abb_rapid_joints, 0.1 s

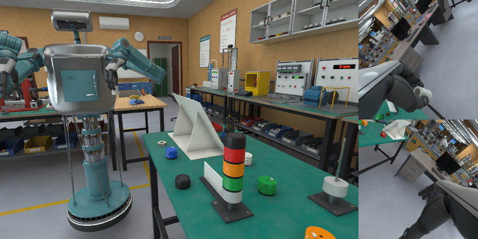R joints 58 18 -32 103 25 -106 36, 549 -153 325, 0 0 -100, 100 0 0, 96, tips 15 -12 123, 21 106 124, 4 106 125. L joints 53 51 -33 127 58 -93 34, 448 219 329, 0 0 -100, -94 34 0, 22, tips 16 -29 123, 21 -64 124, 4 -67 125. Torso joints 392. Base. Camera 1424 302 398, -94 23 -25, 24 97 -2
T_ROB_R: MoveAbsJ [57.8,18.0,-32.4,102.6,25.0,-106.5,36.1], vmax, fine, tool0;
T_ROB_R: g_MoveTo 96.0;
T_ROB_R: Set_thumb [15.0,-12.0,123.1];
T_ROB_R: Set_index [21.2,105.6,124.3];
T_ROB_R: Set_middle [4.0,106.3,125.3];
T_ROB_L: MoveAbsJ [53.3,50.5,-33.0,126.5,58.5,-92.7,33.7], vmax, fine, tool0;
T_ROB_L: g_MoveTo 21.8;
T_ROB_L: Set_thumb [15.8,-28.8,123.4];
T_ROB_L: Set_index [21.4,-63.9,124.5];
T_ROB_L: Set_middle [4.0,-67.4,125.1];
Set_torso [392.2];
Set_base [0.0,0.0,0.0];

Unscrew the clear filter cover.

T_ROB_R: MoveAbsJ [57.8,18.0,-32.5,102.8,25.0,-106.6,36.2], vmax, fine, tool0;
T_ROB_L: MoveAbsJ [53.2,50.6,-32.9,126.7,58.5,-92.7,33.8], vmax, fine, tool0;
T_ROB_L: g_MoveTo 7.0;
T_ROB_L: Set_thumb [16.2,-37.4,121.1];
T_ROB_L: Set_index [21.1,-59.0,123.1];
T_ROB_L: Set_middle [4.1,-63.2,123.9];
Set_base [-14.5,31.1,-1.1];
